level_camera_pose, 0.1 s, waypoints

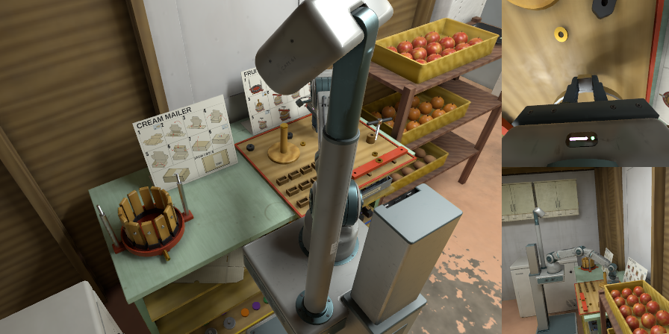R 247 948 1292, 0 100 -1, -35 1 94, 25. Base. Camera 1005, -3 67 74, 100 5 0
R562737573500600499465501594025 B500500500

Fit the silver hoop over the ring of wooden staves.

R552723563503600501454501589000 B500500501
